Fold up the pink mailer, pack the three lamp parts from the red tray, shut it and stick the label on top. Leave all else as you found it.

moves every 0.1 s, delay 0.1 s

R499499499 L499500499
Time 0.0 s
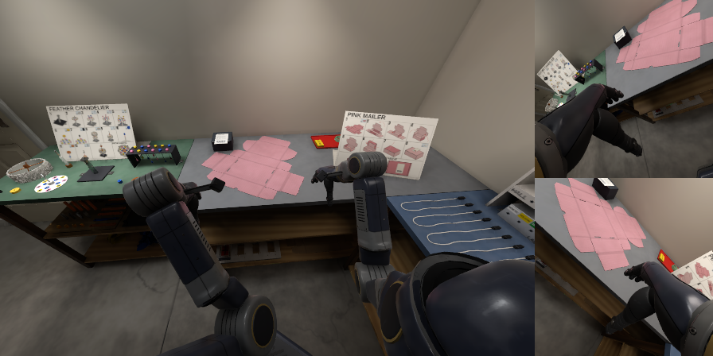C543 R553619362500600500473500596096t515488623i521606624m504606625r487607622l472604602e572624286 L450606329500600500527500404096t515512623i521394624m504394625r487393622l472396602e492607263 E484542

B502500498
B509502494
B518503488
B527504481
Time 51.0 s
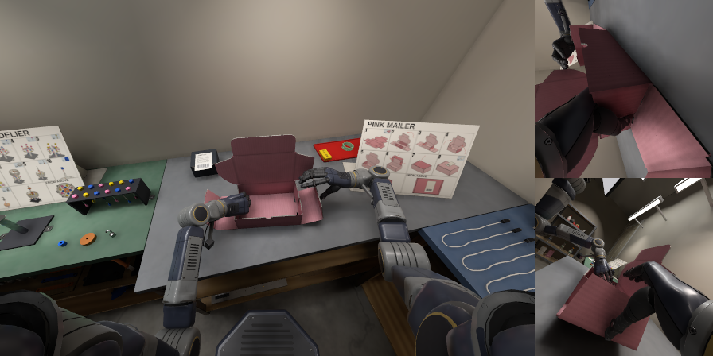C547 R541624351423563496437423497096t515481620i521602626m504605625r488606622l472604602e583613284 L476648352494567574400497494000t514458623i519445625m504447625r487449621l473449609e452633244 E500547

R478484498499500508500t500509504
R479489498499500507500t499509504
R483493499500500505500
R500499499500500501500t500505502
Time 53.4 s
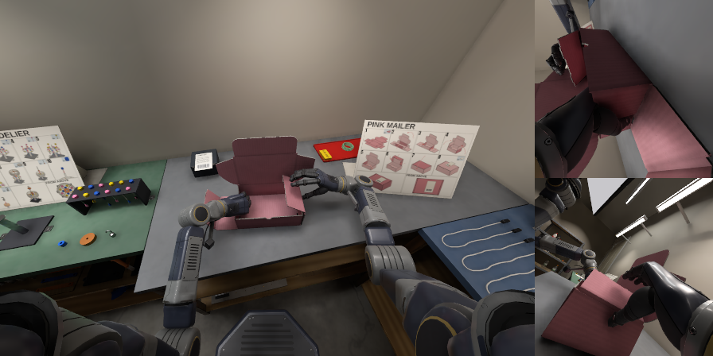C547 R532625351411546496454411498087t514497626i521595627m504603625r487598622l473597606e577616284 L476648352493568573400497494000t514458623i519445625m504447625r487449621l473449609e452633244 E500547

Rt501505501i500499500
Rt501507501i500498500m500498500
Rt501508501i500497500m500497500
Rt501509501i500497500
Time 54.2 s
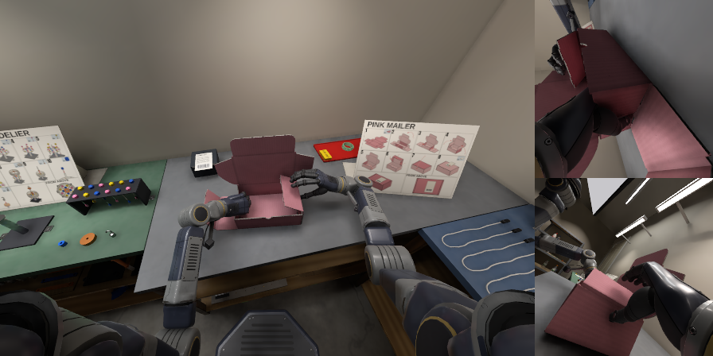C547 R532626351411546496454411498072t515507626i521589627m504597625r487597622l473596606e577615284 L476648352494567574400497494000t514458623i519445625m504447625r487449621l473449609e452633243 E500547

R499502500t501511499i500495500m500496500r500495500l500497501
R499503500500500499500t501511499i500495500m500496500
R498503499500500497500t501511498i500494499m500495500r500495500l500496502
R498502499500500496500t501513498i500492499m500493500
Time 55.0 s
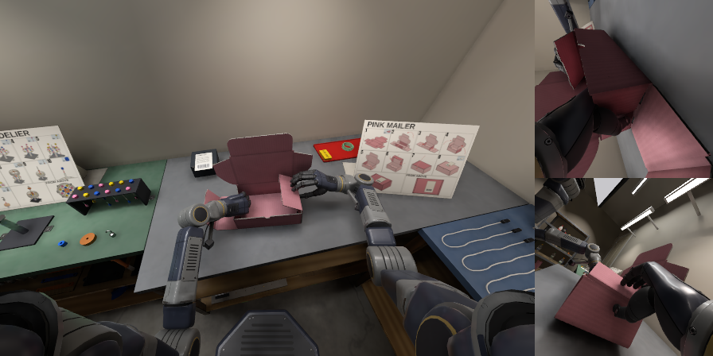C547 R531629351419559496441419497056t515512625i521582626m504584625r487585622l473587609e578616283 L476648352494567574400497494000t514458623i519445625m504447625r487449621l473449609e452633243 E500547

R495504499501500483500t500495499i500499500m500497500r500496500l500497500
R495504499501500482500t500508500i500496500m500499500
R494504499501500482500t500512500i500495500r500497500l500497500
R495505499501500482500t501513500m500499500
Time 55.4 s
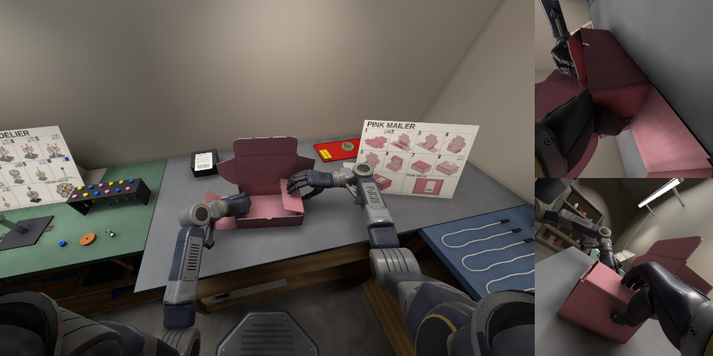C547 R530631351438579497421438496053t515513624i521579626m504582625r488581622l473583609e580616282 L476648352493567573400496494000t514458623i519445625m504447625r487449621l473449609e452633243 E500547

R495505499501500482500t501508500i500496500m500498500r500494500l500494500
R494505499501500482500t500506500i500496500m500497500r500494500l500494500e506495504
R494506499501500482500t500505500i500495500m500497500r500494500l500494500
R495507499501500482500t500506499i500496499m500497499r500496500l500496500
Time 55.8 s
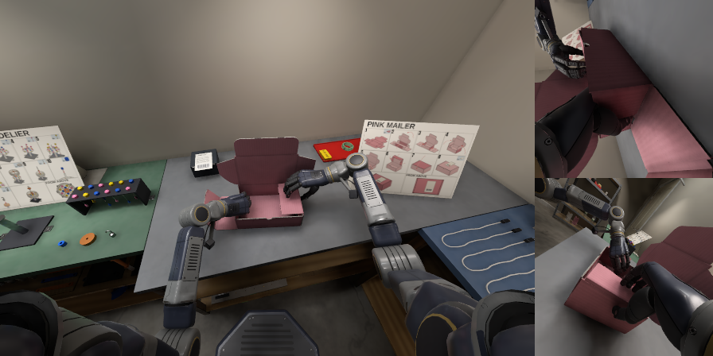C547 R529634351463593498407463496044t515518624i521576626m504579625r488575622l473577609e582614283 L476648352493568573400496494000t514458623i519445625m504447625r487449621l473449609e452633244 E500547

R496508499501500483500t501506499i500496499m500497500r500497500l500497500
R497508498506501487500t501506499m500497500r500497500 L498507497
R499508497512501491500i500497500l500498500 L498506498
R500509496515501493500t500505500m500498500r500498500l500498500 L498504498502501499500
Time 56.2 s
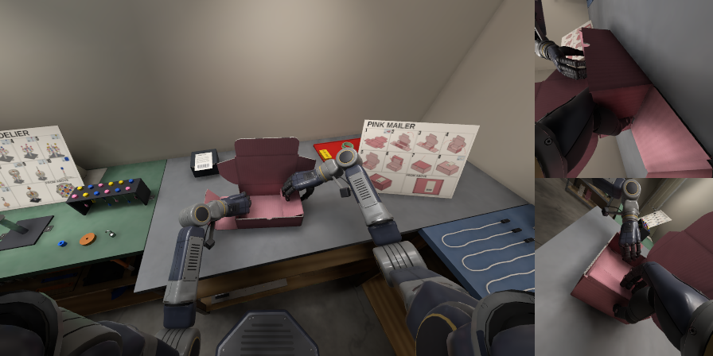C547 R529638351483598508402483494037t515522624i521573625m504576625r488571622l473574609e583614282 L476648352493568573400496494000t514458623i519445625m504447625r487449621l473449609e452633244 E500547

R500509496516501494500i500497500l500498500 L498503497
R501508496515501495500t500504500m500498500r500498500l500498500 L498502497
R502508497515501496500i500496500m500498500r500498500l500498500 L499501498502501500500
R502508497515501497500t500504499m500497500r500498500l500498500 L499500498
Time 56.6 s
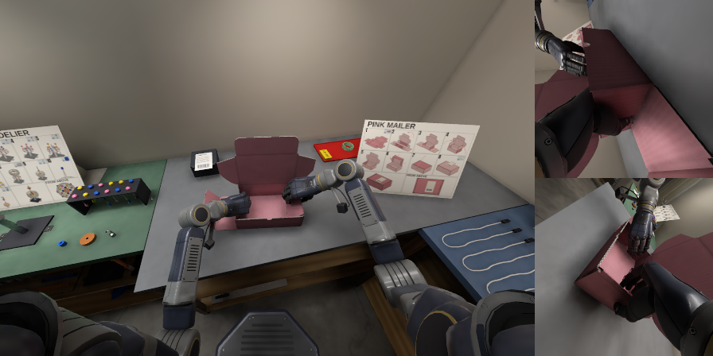C547 R530641350490595528401492493032t515525624i521571625m504574625r488569622l473571609e582619274 L476648352493567574400496494000t514458623i519445625m504447625r487448621l473449609e452633243 E500547

R502508497514501498500t500504499i500496500r500498500l500498500 L499499498502501499500
R503507498511501498500i500496500m500498500r500498500l500497500
R504507500509501497500t500503500m500498500r500498500
R504507501507502496500t500504500i500494499m500498500r500498500
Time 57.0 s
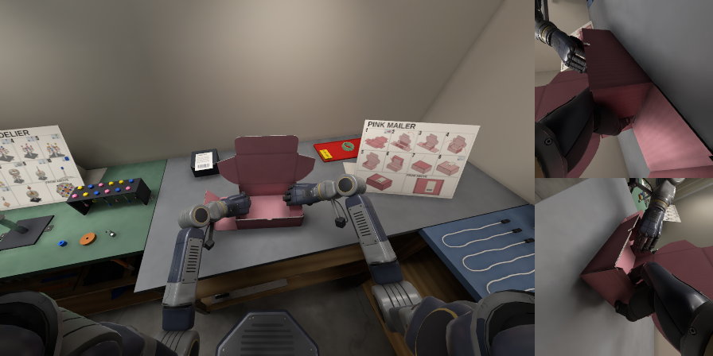C547 R532644350494588548400497493027t515529623i520571626m504571625r488567622l472568609e579626263 L476647352493566575400496494000t514458623i519445625m504447625r487448621l473449609e452633242 E500547

R504507502506502497500t500504500i500493499
R504505502504501498500t500505499i500492499m500499500e501501494
R504503501i500492498m500499499
Rt501507498i500489498m500496499r500497500l500497500
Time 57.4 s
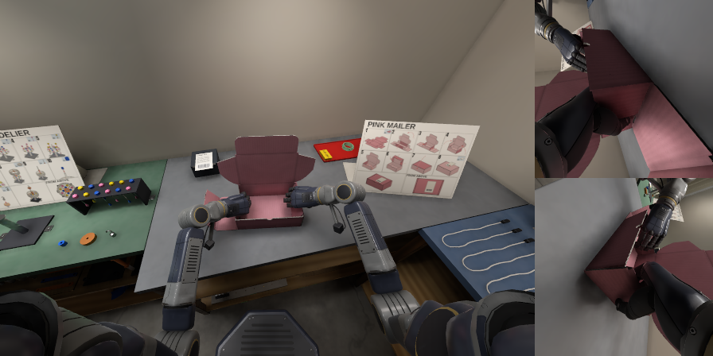C547 R532645351497585553400500495022t515533623i520570625m504570625r488566622l472568609e578627260 L476648352493566575400496494000t514458623i519445625m504447625r487448621l473449609e452633243 E500547

Rt501507498i500488498
Rt501508498i500488498m500496500r500497499
Rt501509497i500488497r500497499
R503504500t501511497i500488497m500496499r500497499l500499500
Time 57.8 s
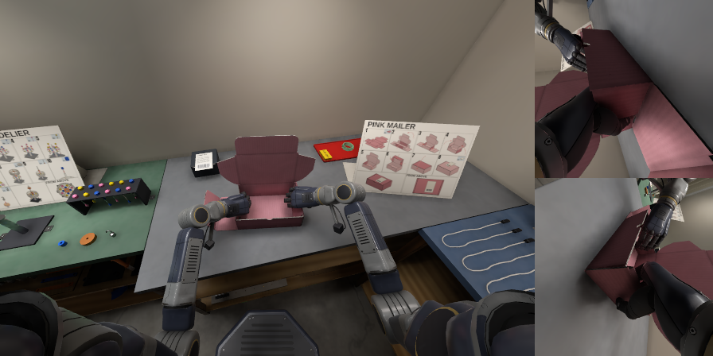C547 R532645351497585553400500494017t515535622i521568625m504567625r488564622l472565609e578627260 L476648352493566575400496494000t514458623i519445625m504447625r487448621l473449609e452633242 E500547

R502506500501501500500t502512496i500487497
R502507500t502512496m500496499r500497499l500499500
R501508500501500500500t503513496i499488497m500496499l500498500
R501509499506500500500t503513496i499488497r500497499 L500500499
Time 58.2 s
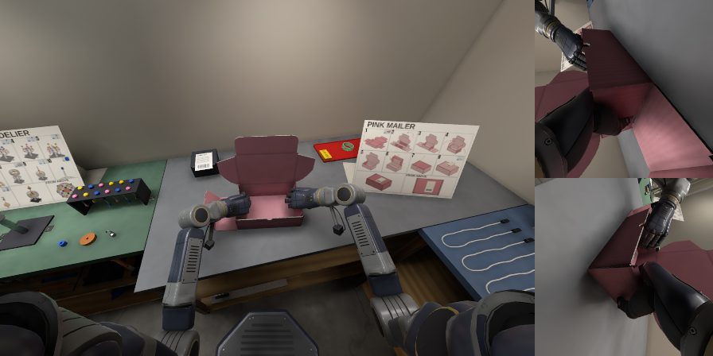C547 R533647351497583555400500495010t514538622i521563625m504564624r487562621l472563609e577628258 L476648352493566575400496494000t514458623i519445625m504447625r487448621l473449609e452633243 E500547

R501509498510500500500t503514495m500497499l500498500 Lt505466481m501511494l502501500
R500509498511500500500t504515494i500489497m500497499r501497499
R500510498510500500500t504516494i500489497m500496500l500499500
R501511499507500499500t503518493i500488496m500496499l500499500
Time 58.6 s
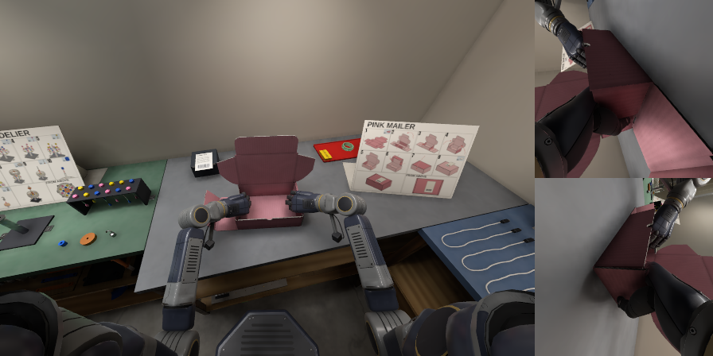C547 R533647351497574567400500496006t515538622i521559624m504561623r488560621l472561609e571631250 L476648352493566575400496494000t514458623i519445625m505447625r487448621l474449609e452633243 E500547

Rt503520492i499488496m500496499l500498500
Rt503521491i499487496m500496499l500498500
Rt503522490i499487495m500495499
Rt504524489i500485494m500494498l501498500
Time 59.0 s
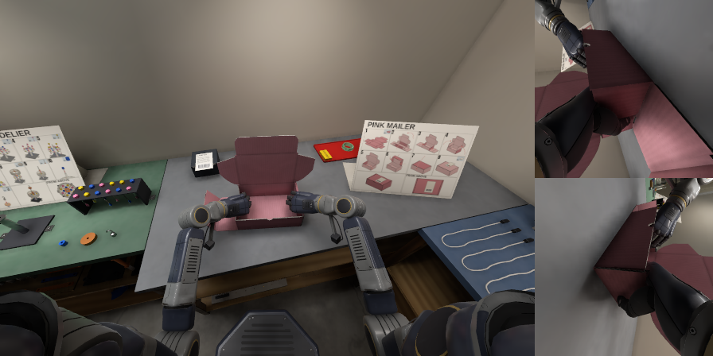C547 R533647351499574567400501497004t514539622i521558624m504559624r488560620l472560609e571631250 L476648352493566575400496494000t514458623i519445625m505447625r487448621l475449609e452633243 E500547

Rt504525488i500484494l501498500 Lt504466481l499501499
R500512500t504520492i500488496m500496499
R500513499t503515495i499491497m501497500r499500500
R501515499t502511497i499493498m500499500
R501517500t502509497i499494498
R501518500t502507498i499495499r500501501
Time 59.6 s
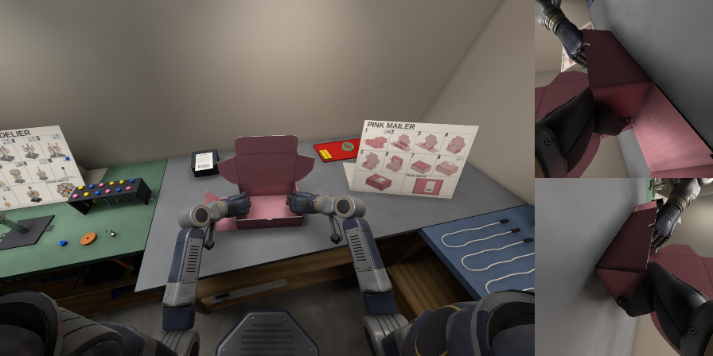C547 R533647351499574567400501497005t514539623i521558625m504559624r487560621l472559610e571631250 L476648352493566575400496494000t514458623i519445625m505447625r487448621l473449608e452633243 E500547

R501519500t502506498i499496499m501500500 Lr501504498l502501500
Rt502506498i500497499m500501500
R502517500504497501500t503505499r500499500
Rt503505499i500498499
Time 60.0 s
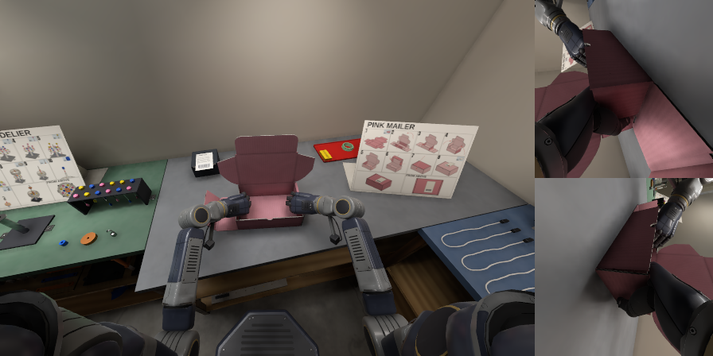C547 R533648351500575566400501498006t513537623i521557625m504559624r487561621l473558609e571631250 L476647352493566575400496494000t514458623i519445625m505447625r487448621l474449609e452633243 E500547

hold
hold
R501511499t503513496i500494498m500498500r500499500l500499500 Lt504467482i500520491
R500507498t504524490i500488495m501495498r501497499l500498499 Lt503475488i501515494m499508496r501503499
R499506498t505530485i499484493m501493497r501496499 L500500500t500491497i499505498m500503499r500501500l500501500
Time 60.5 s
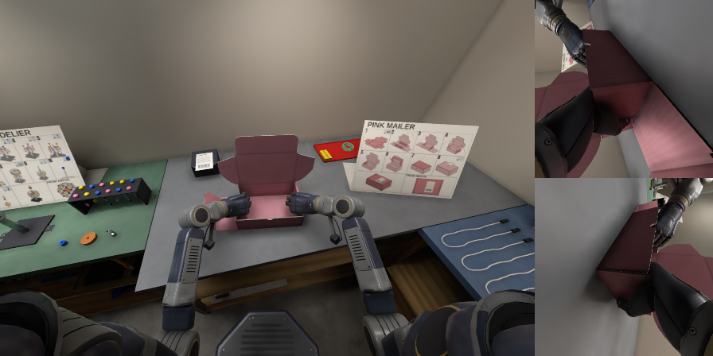C547 R533648351500575566400502498006t514537623i521557625m504560624r487560621l473558609e571631250 L476647352493566575400496494000t514458623i520445625m505447625r487448621l474449609e452633243 E500547

L500500500t499500500i498500500m500499500r500499500l500499500
Rt505531484i499483493m500493497 L500499500t499502500i498498500m501498500r500498500l499498500
Rt505530485r500497499 Lt500503500i499497500m501497500r500496500l500497500
Rm500494498 Lt500503500i499496500m501496500r500495500l500495500
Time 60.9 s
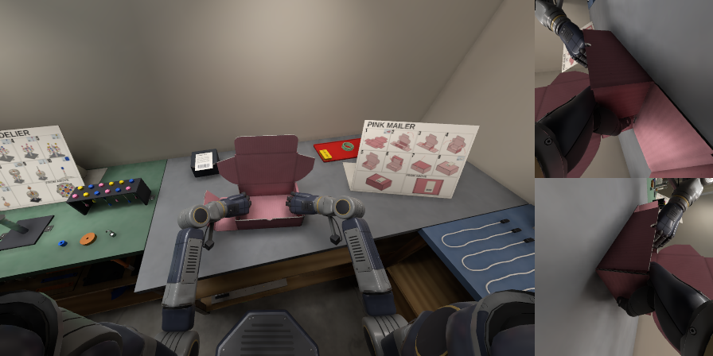C547 R533648351500574567400502497004t514538623i522556625m504557624r488558621l472558609e570631249 L476647352493566575400496494001t514460624i520443626m505445626r487447622l474448609e452633243 E500547

Lt500505500i500496500m500495500r500493500l500494500
Ri497484493 Lt500506501i501498500l500494500
Lt501506501l499493500
Lt501503501i501500500m498499500
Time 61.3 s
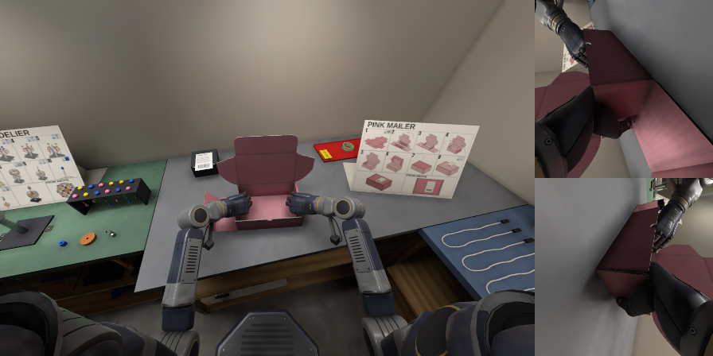C547 R533648351499574567400501497004t514538623i522556625m504557624r488558621l473557609e570631249 L476647352494566575400497494010t514465624i520439626m506440626r487440622l474442609e452633242 E500547

L500497500499501499500t500503500i501498500m498497500r500497500l499495500
L500481499496502495500t500501500
L498464498492503491500t500502500i500497500m500497500r500497500l499497500
L496458498490504490500t500502500i500497500m500497500r500497500l500497500
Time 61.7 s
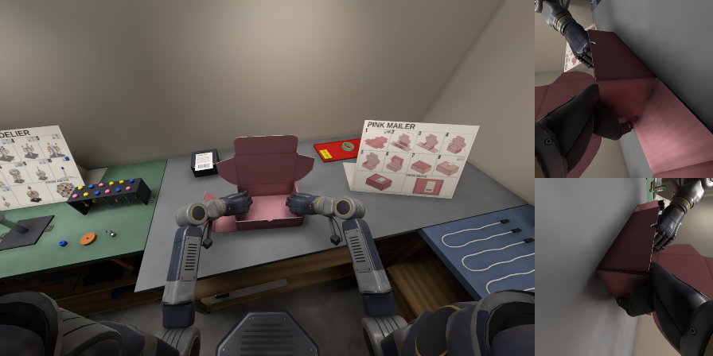C547 R532648350498574567400501496004t514538623i520556625m504557624r488558621l472557609e570631249 L476641352499569572400502497017t515469625i521438626m504437626r487437622l473435609e454633249 E500547

L495460497490505489500t500503500i500497500
L489467496489505488500t500504500i500496500m500496500r500496500l500496500
L481474494488504488500m500498500r500498500l500498500
L476480493488504488500t500504500i500496500m500496500r500496500l500496500
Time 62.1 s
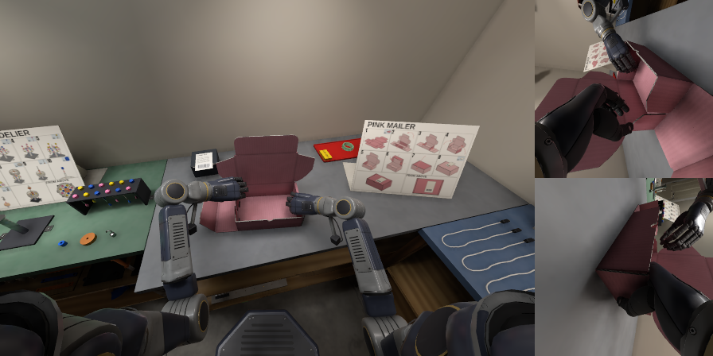C547 R532648350498574567400501496004t514538623i520556625m504557624r488558621l472557609e570631249 L472626350516579560402519502024t515473625i521434626m504433626r487433622l473431609e454630264 E500547

L474485492489505488500m500498500
L473487492489505488500t500505500i500495500m500495500r500495500l500495500
L474487493488505488500t500502500i500498500m500498500r500498500l500498500e484490522
L475488493488505488500t500505500i500495500m500495500r500495500l500495500e474492516
